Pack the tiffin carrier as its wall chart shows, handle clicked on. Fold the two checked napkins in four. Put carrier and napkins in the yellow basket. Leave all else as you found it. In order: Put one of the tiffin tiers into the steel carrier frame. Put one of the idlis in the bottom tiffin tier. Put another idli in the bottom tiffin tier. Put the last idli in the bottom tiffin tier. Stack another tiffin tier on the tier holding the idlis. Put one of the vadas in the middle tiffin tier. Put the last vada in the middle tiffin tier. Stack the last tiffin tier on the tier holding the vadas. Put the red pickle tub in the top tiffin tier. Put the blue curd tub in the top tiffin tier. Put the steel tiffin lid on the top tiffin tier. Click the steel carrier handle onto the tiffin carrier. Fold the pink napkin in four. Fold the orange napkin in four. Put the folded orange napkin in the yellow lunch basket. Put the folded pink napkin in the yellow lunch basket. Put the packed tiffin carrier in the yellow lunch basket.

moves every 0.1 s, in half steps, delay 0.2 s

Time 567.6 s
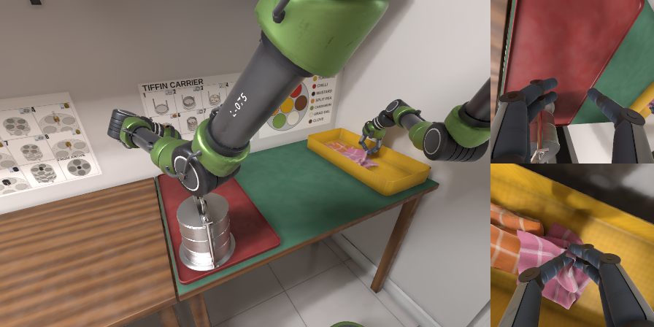C530 R642627494513597521578503438000t500493644i512504646m488504646e633566386 L445598422534593516566465567045t500532646i512470647m488470647e481553345

R517494480509522508500
R518496478510522511500
R515496479510522511500
R512500479510522511500
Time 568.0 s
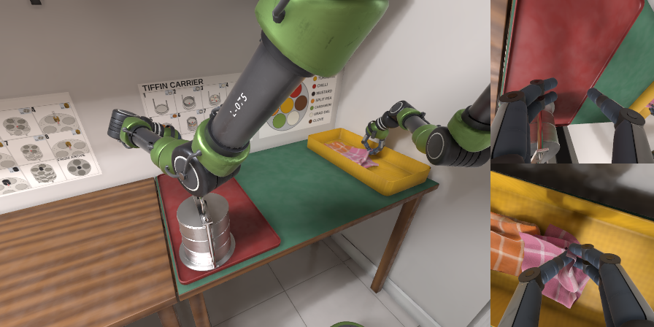C530 R644626492511597523572509431000t500493644i512504646m488504646e633568382 L445598422534593516566465567045t500532646i512470647m488470647e481553345

R510500480512522512500
R509502477511520513500
R509502477511520513500
R508504479511518513500
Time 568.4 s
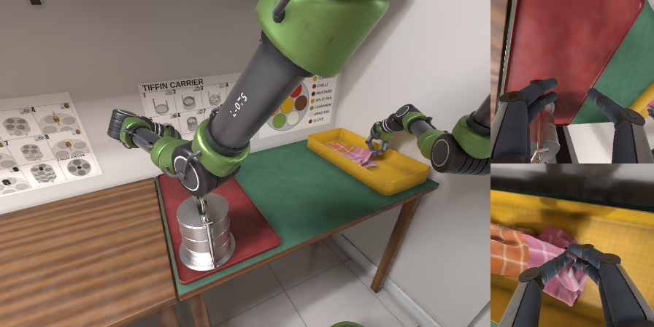C530 R646626489508596528562517423000t500493644i512504646m488504646e632570375 L445598422534593516566465567045t500532646i512470647m488470647e481553345

R506504483508516510500
R506504487508512507500
hold
R503500495
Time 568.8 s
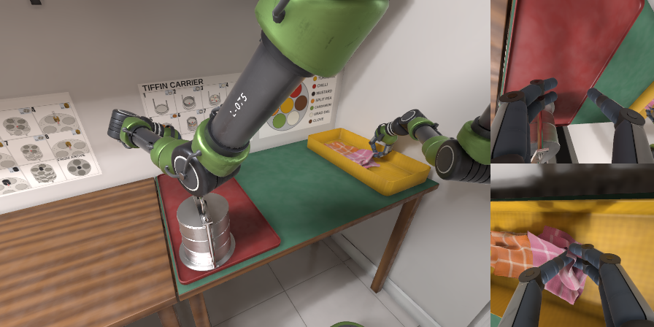C530 R647627486504594533552526419000t500493644i512504646m488504646e631571370 L445598422534593516566465567045t500532646i512470647m488470647e481553345

hold
hold
hold
hold
